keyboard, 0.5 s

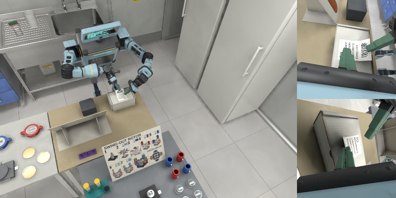R -200 1356 1184, 56 67 -49, 28 -71 -64, 0. L -138 1331 1122, -70 68 -22, -29 1 96, 0. Base. Camera 1483, 4 78 62, 100 -5 0

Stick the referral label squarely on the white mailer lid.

R> f6 w1 L> a17 f40 s11 e3
